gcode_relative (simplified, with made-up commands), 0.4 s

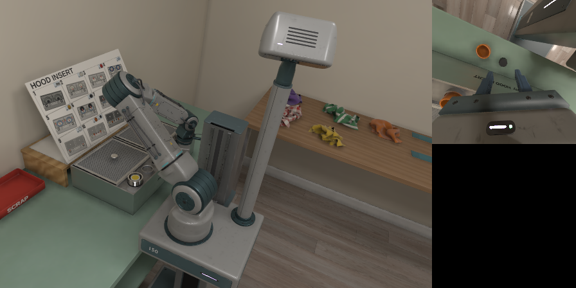R -271 -196 942, 0 0 -100, 90 44 0, 48. Base. Camera 772 245 1834, -80 -23 -56, -38 91 16

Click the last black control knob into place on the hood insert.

G91 G1 X-0.8 Y1.1 Z-26.0 A0.1 B-0.2 C-9.1 S47.9
